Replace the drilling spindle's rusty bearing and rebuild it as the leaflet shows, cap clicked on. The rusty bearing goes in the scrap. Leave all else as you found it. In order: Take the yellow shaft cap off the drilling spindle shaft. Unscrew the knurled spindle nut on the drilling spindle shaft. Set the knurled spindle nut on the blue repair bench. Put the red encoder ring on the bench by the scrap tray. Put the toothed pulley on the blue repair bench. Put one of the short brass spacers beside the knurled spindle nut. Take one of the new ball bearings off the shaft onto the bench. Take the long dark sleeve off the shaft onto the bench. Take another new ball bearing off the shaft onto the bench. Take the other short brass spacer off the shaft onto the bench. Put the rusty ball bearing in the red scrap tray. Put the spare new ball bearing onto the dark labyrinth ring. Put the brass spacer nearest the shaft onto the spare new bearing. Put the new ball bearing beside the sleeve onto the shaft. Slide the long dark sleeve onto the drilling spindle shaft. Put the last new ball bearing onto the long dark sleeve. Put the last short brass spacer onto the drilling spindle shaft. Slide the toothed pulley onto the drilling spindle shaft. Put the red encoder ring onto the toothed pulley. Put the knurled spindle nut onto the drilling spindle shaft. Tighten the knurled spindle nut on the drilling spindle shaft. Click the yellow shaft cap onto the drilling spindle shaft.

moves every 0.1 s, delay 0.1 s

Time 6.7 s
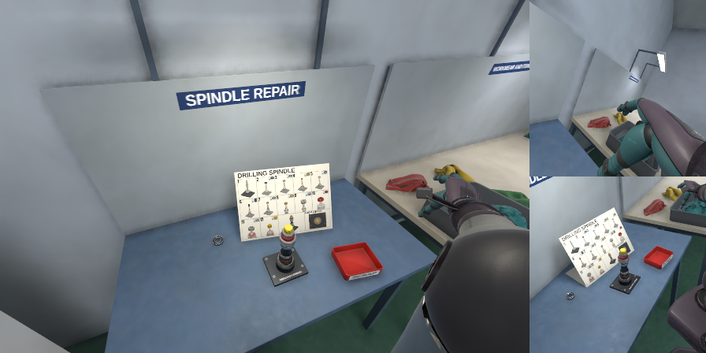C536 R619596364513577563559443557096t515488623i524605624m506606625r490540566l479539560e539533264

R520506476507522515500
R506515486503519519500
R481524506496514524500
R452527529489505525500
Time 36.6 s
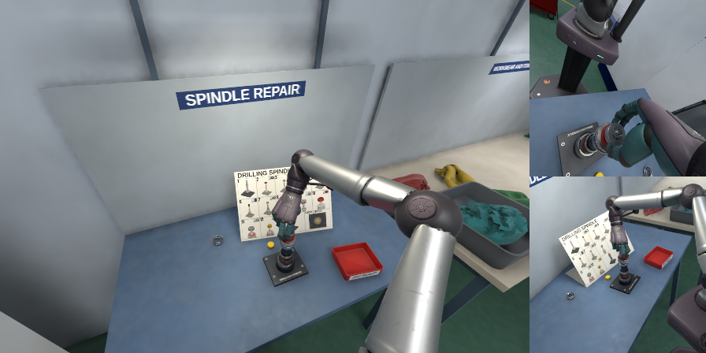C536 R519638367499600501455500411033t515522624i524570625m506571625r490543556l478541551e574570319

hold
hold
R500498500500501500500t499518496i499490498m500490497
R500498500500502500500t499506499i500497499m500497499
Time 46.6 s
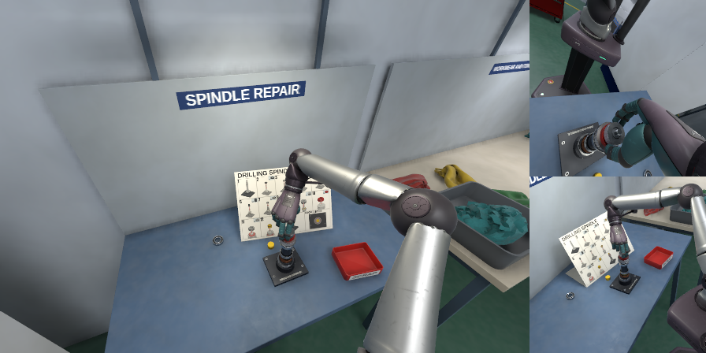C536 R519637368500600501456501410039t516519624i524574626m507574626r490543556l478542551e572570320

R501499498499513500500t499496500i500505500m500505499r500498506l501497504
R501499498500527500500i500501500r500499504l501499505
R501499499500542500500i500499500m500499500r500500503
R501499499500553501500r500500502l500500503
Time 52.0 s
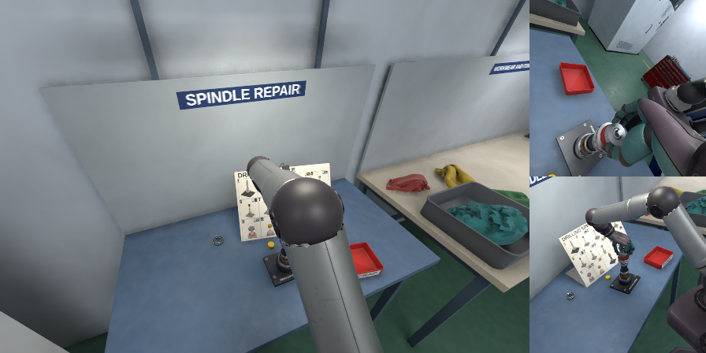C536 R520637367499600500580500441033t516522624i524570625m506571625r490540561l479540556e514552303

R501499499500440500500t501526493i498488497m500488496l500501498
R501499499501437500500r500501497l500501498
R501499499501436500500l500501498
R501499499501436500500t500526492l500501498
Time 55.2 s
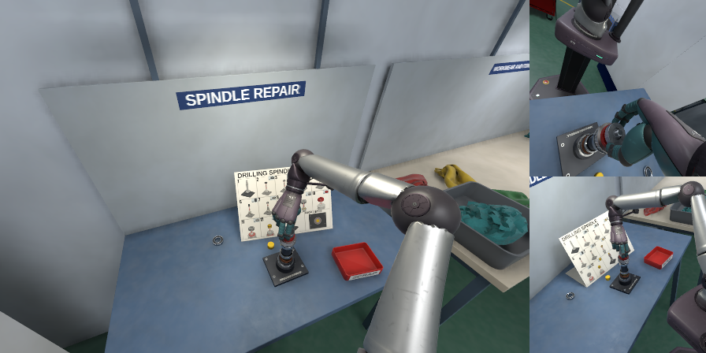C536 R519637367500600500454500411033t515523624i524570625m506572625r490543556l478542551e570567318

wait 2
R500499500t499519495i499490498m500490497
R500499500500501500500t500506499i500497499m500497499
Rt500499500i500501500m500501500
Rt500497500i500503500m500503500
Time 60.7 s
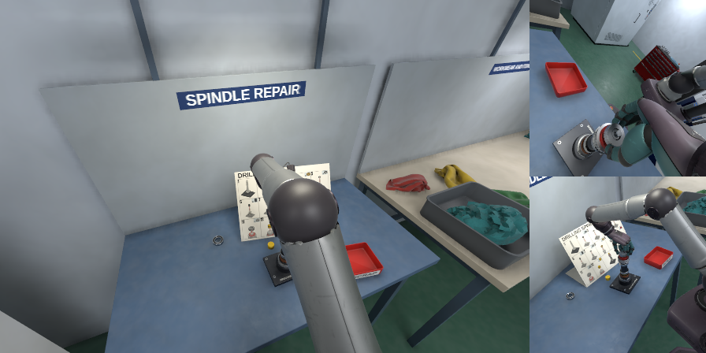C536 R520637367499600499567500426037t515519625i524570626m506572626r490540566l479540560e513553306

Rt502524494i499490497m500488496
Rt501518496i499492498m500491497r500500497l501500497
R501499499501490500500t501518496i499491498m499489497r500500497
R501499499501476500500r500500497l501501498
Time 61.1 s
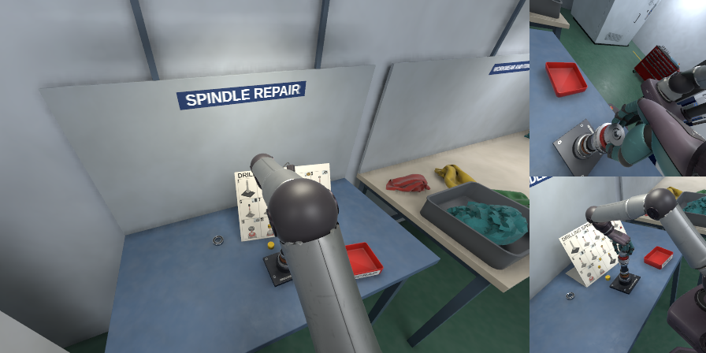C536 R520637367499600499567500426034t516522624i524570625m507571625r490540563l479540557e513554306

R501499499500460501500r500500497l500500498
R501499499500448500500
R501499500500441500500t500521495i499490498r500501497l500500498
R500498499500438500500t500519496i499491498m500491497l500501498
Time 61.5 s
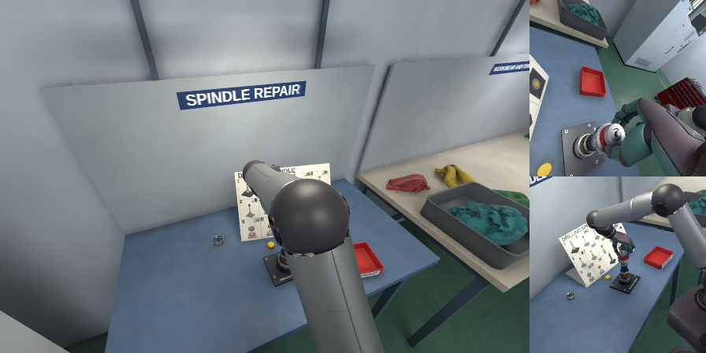C536 R520637368499600499595501468033t516521624i524569625m506570625r490540560l479540555e514549299

R501498499500438500500t500521495i499490498m500489497r500501497l500501498
R501498499501437500500t501524493i499489497m500488496r500501498l500501498
R501498499501437500500t501527492i499488496m500487495l500501498
R501498498501437500500i499488497r500501499
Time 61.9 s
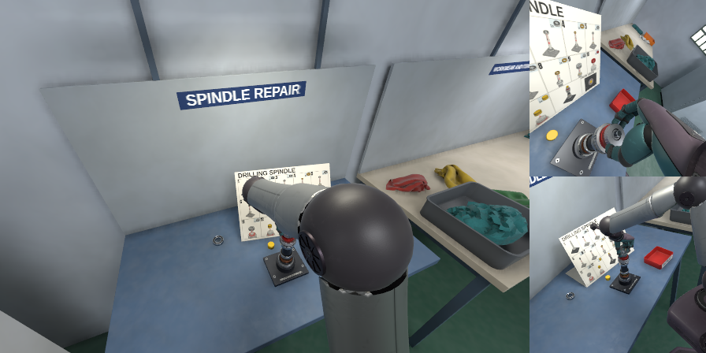C536 R520637368500600498590501544033t516521624i524569625m506570625r490541557l478541552e521540285

R501498498501442500500r500501499
R501498498501447500500r499502499
R501498498500452501500
R502498499500460501500
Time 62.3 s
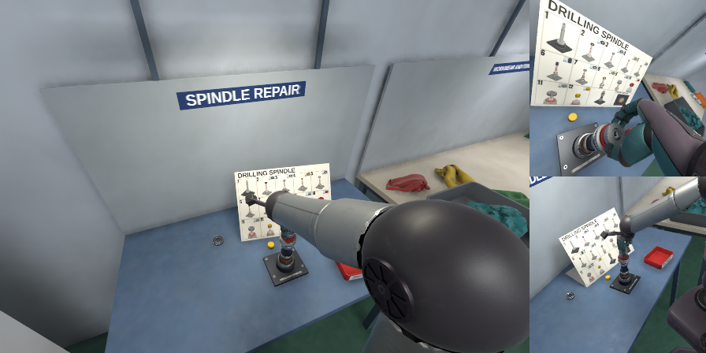C536 R519637368501600499539501592033t516522624i524569625m506570625r490543556l478542551e531535273

R502498499501467501500
R502498499501471501500
R502498499500472501500
R502498499500473501500t499525493
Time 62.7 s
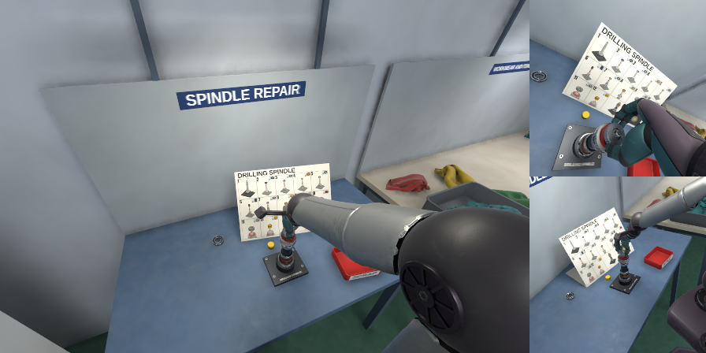C536 R519637368501600499496501600033t516522624i524570625m506570625r490543556l478542551e537534270

R502498499500473501500
R502498499500472501500
R502498500500472501500
R502498500499468501500
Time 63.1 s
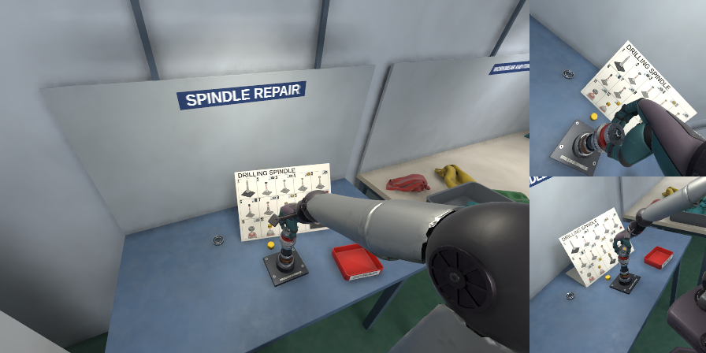C536 R519637368502600500462501593033t516522624i524570625m506570625r490543556l478542551e544534272

R502498500499459501500
R502497500499449502500e547516530
R502497500500442502500
R502497500500439502500
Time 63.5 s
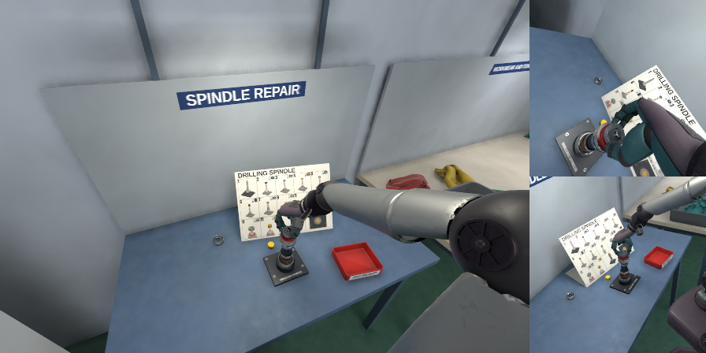C536 R519637368503600500421502561033t516522624i524569625m506570625r490543556l478542551e556537279

R502497500499438502500
R502497500499437501500
R502497500499437501500
R502496500499437501500
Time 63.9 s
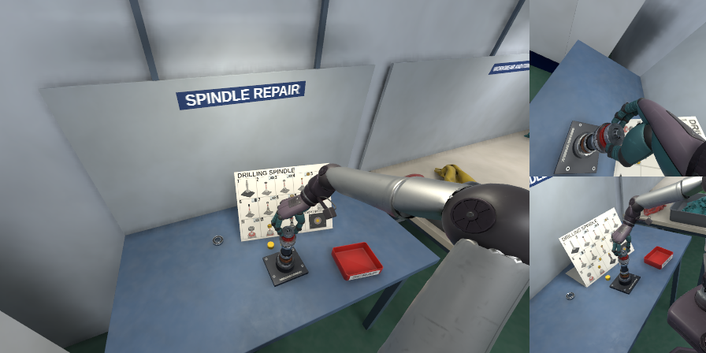C536 R519637367501600502401501487033t516522624i524569625m506570625r490543556l478542551e570547295

R502497501499439500500
R502497501499443500500
R502496501499452500500
R501496500499463500500
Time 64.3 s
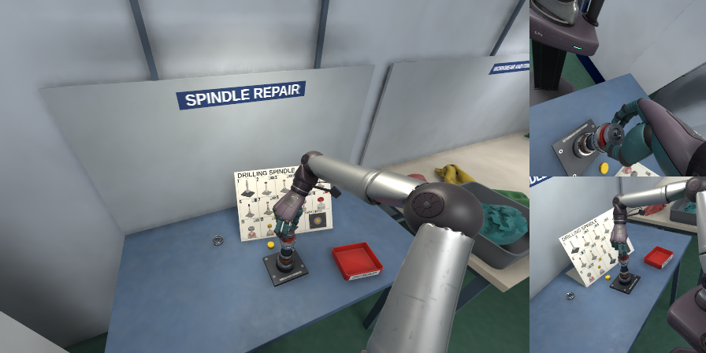C536 R519637367499600502435501424033t516522624i524570626m506571625r490543556l478542551e570560311

R501498500499478499500
hold
Ri497486496
hold
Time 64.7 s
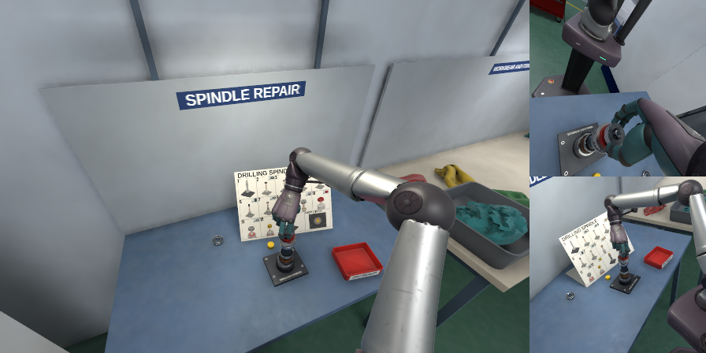C536 R519636367500600501458501409033t515522624i524570626m506571625r490543556l478542551e567564317

R501498500
R501496500
R501488500
R500478500
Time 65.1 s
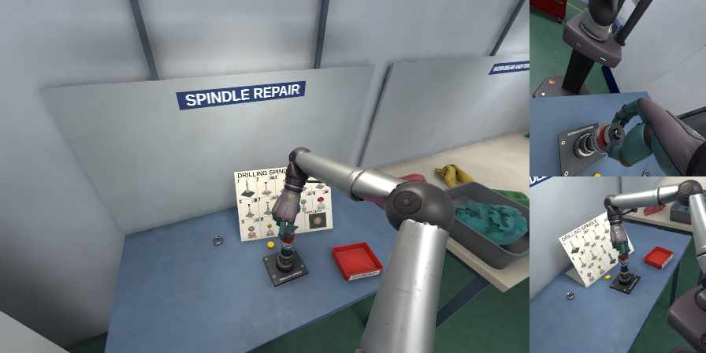C536 R519636367500600501458501409033t515522624i523570626m506571625r490543556l478542551e566564318

R496470498500503500500
R490472495499506500500
R479484490499511500500t501518496i499491498m501490497
R470500487500515500500t502520495i499490498m500489497
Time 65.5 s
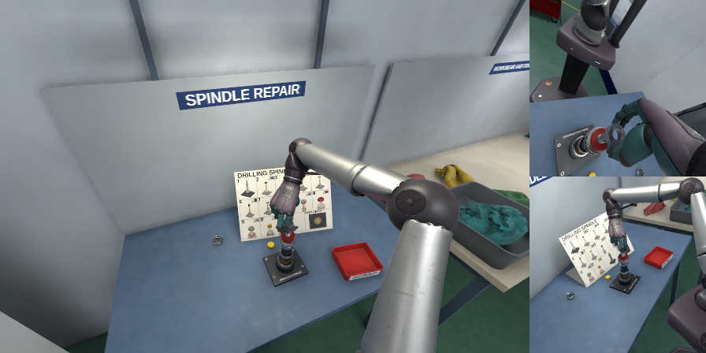C536 R517627367500600501454501411033t514522624i523569625m506571625r490543556l478542551e565561315

R463519485500518500500t502523494i499488497m500488496
R460534484500520501500t503526492i499487496m499486495
R460544484500520501500m500486495
R462549484500519501500
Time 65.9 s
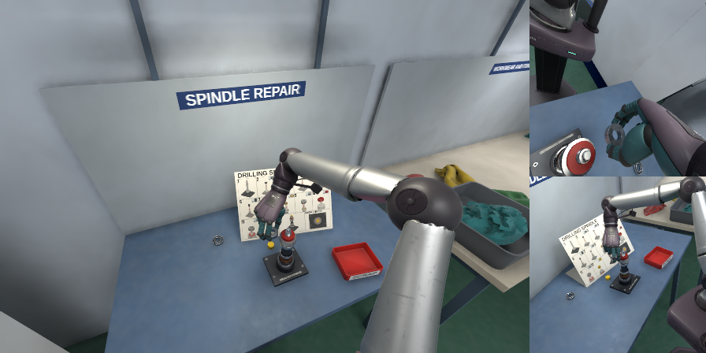C536 R504635362500600501435501424033t514522624i524569625m506571626r490543556l478542551e563559313

R464551484500518501500
R465552485500518501500
R465552485500518501500
R465552486501518500500
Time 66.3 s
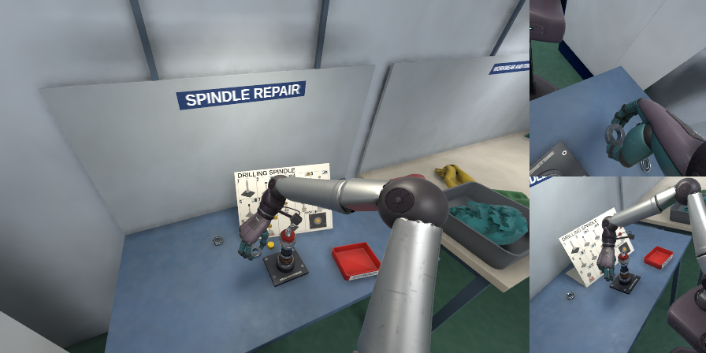C536 R490653357500600500420501440033t514522624i524569625m507571626r490543556l478542551e561561316

R465552485501517500500
R467552486501516501500
R472550488500514501500
R480546491500511501500t504526493i497487497
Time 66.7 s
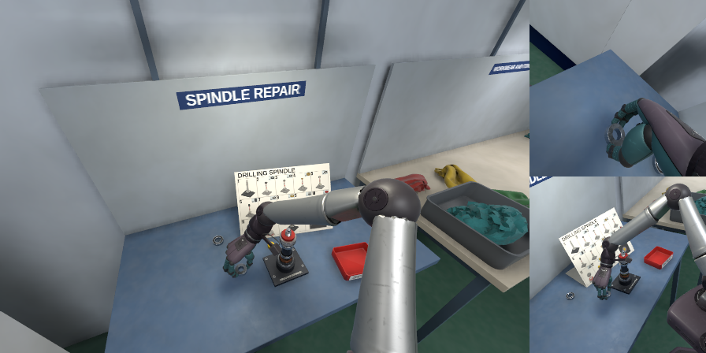C536 R478672352501600501409501458033t514522624i524569625m507571626r490543556l478542551e556566322

R488536494500507500500
R495526496
R498514498
R500506499501501501500
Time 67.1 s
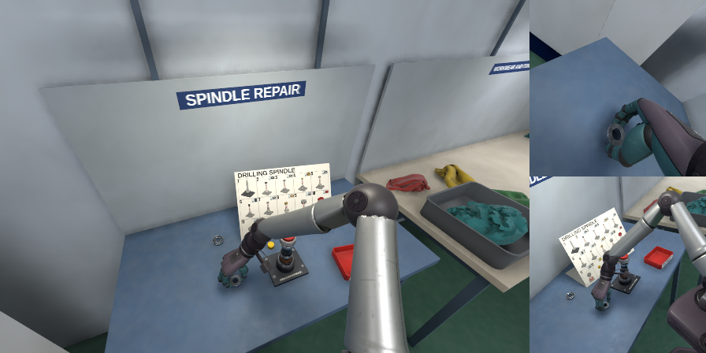C536 R473685350501600500406501465033t515522624i523569626m507570625r490543556l478542551e553573328

hold
hold
hold
R501500499t502519495i499491497m499491497
R501500499500501500500t501505499i500497499m500497499
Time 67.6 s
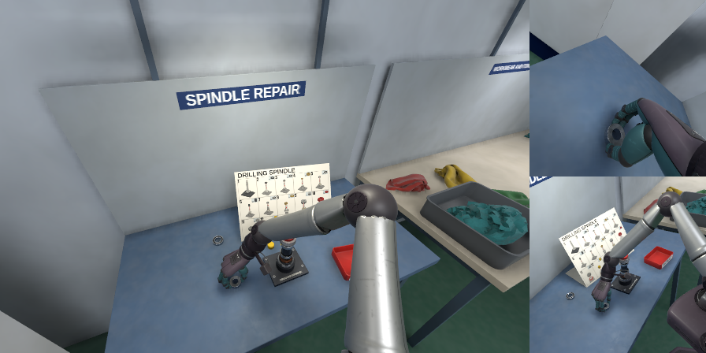C536 R473686350500600501406500466033t516521624i523569625m507570625r490543556l478542551e553574329

Rt500499500i500501500m500501500
Rt500497500i500504500m501504500
Rt500496500i499507500m500506500
R501498499t499488500i500516500m500514500r500499502l500500503
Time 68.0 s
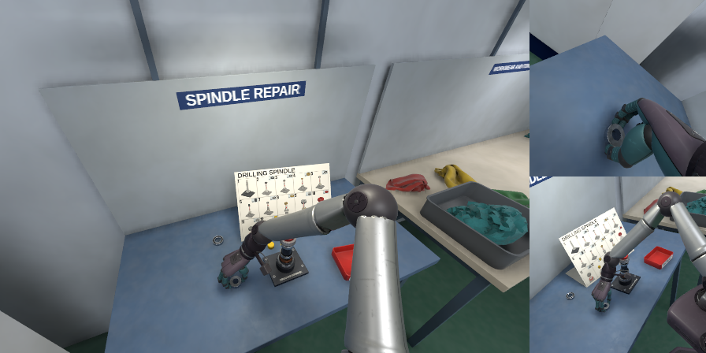C536 R473686350500600500406500467037t516519624i523570625m507572625r490543556l478542551e553574329

R501490500t499487500i500516500m499515500r500498506l500499504
R502479503t499493500i500511500m500511500r500498504l501497505
R508469513500503500500t500499500i500501500m500501500r500498506l501498505
R514464525500505500500t500503500i500497500m500497500r500499505l500500503e505481485
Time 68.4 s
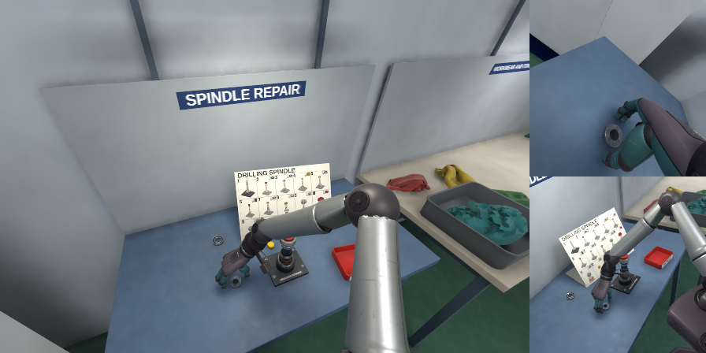C536 R473683351500600501406500467064t515507624i523587625m506587625r490541560l478540555e554572328

R521463536500508500500l501500502e507483486
R525463542500509500500i500498500l501500502
R530462543500510500500r500500501l501500501
R535462540500511500500l500500501
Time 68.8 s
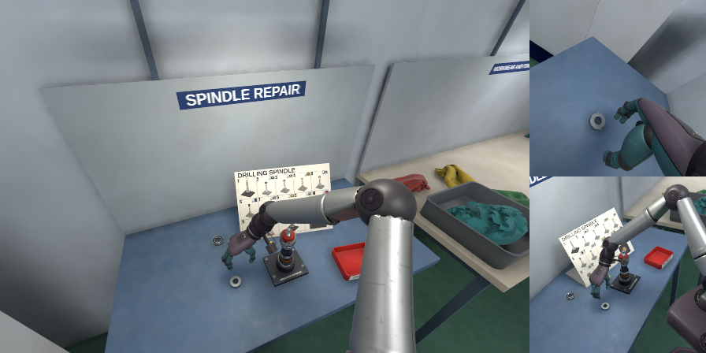C536 R479670362500600501403500475059t515510624i523584625m506584625r490540565l479539558e556566323

R540461534500511500500
R544461529500511500500
R547461522500511500500
R550462516500511500500
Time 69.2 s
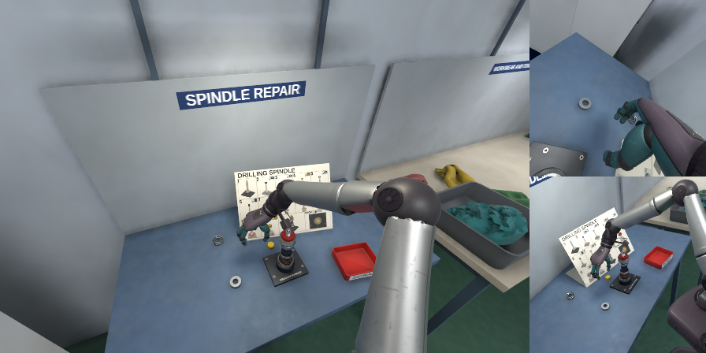C536 R493656375500600500401500488058t515510624i523584625m506584625r490540566l478539559e561562317

R552464508500511500500
R552466502500511499500
R545472493500509499500
R534478485500507500500
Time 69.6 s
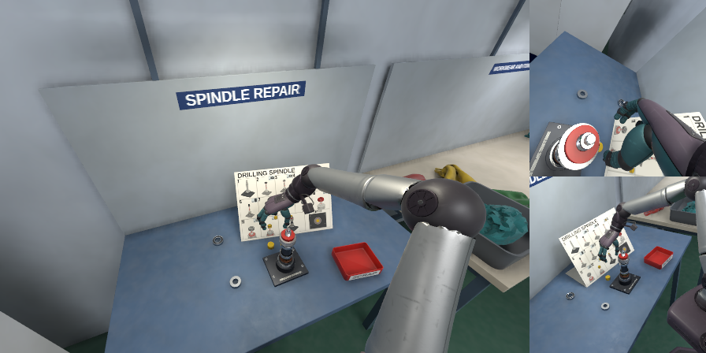C536 R508645380500600501400500500058t515510624i523584625m506584625r490540566l478539559e567555308

R520488475
R508497469
R501505472
R499509479
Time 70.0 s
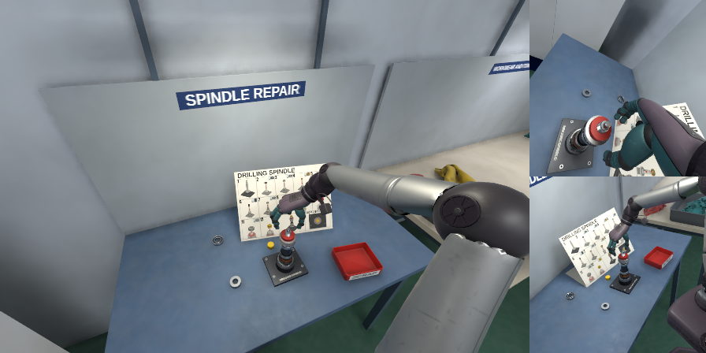C536 R520638373500600501400500508058t515510624i523584625m506584625r490540566l478539559e570549297

R499507489
hold
hold
hold
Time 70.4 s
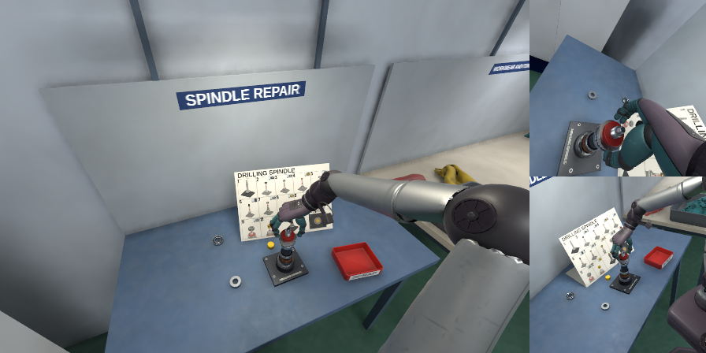C536 R519641368500600501400500508058t515510624i523584625m506584625r490540566l478539559e570547295

hold
R500500498500501500500t500505500i501495500m500495500
R499500498
R499500498499501500500i500495500m500495500
Rt500504500i500495500m500495500
Rt500504500i500495500m500495500
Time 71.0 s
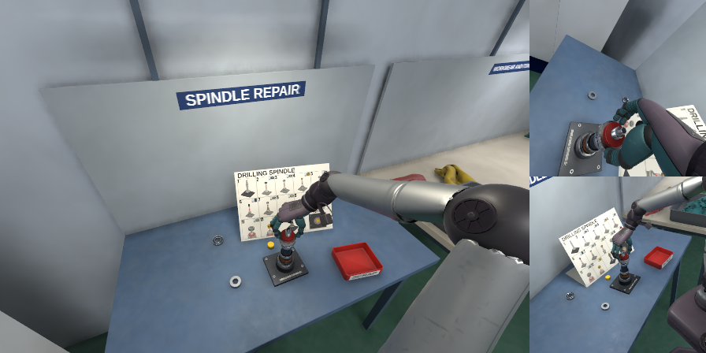C536 R519641367500600500400500509049t515514624i524579625m506579625r490540566l478539559e570547294

Rt500504500i500495500m500495500
Rt500504500i500495500m500498500
Rt500500499i500495500m500500499
Rt500502500i500499500m500498500
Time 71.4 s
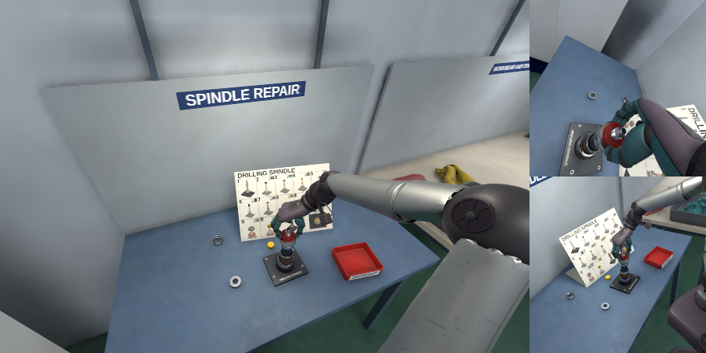C536 R519641367500600500400500509042t515518625i524574626m506575626r490540566l478539559e570547295

Rt501509499i499496499m500495499r500500499l501500499
Rt501517497i499494498m500492498r500500497l501500497
Rt501518496i499492498m500491497
Ri499491498m500489497r500500497
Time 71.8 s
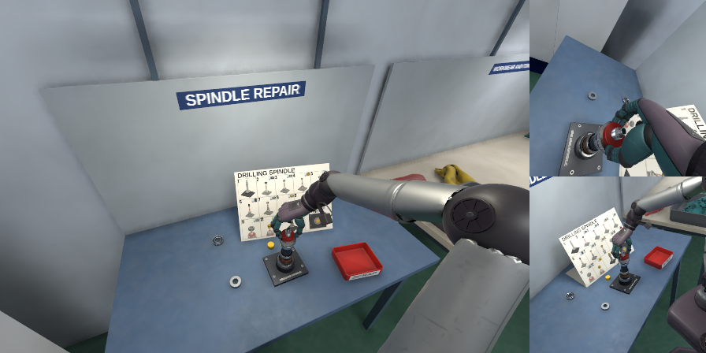C536 R519641367500600500400500509040t515519624i524573625m506575626r490540565l479539559e570547295

Rt501517497r500500497l501500498
Rl501501498
R501498499r500500497l500501498
R501490499r500501497l500500498
R501480499
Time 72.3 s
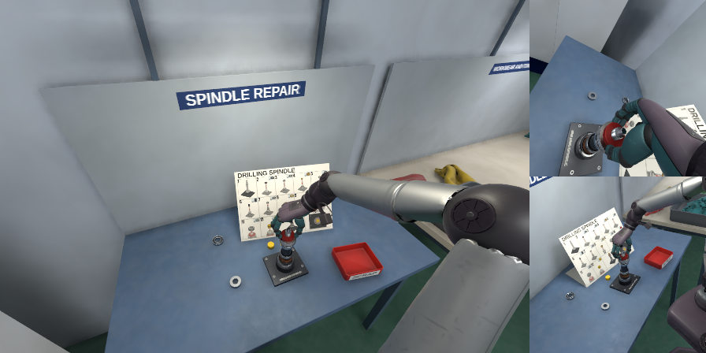C536 R519641367500600500400500509039t515520624i524572625m506575626r490540560l479540555e570547295

R501467499r500501497l500501498
R503462500500501500500
R512467506500503500500
R522479512500505500500r500501499l500501499
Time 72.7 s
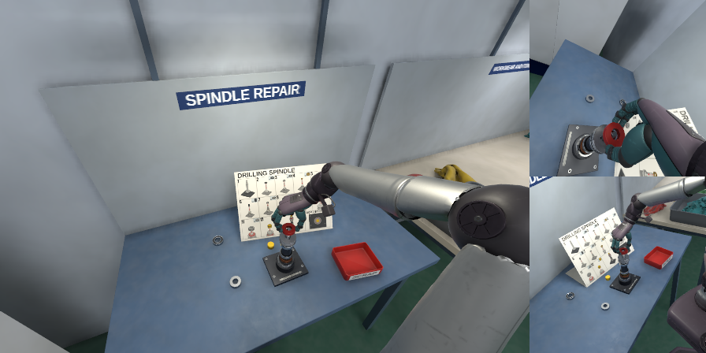C536 R519631368500600500400500509038t515520624i524572625m507573625r490541557l478541552e568545290

R534497520500507500500
R542513524500509500500
R544527525500509500500m499491498r500502499
R542536524500509500500
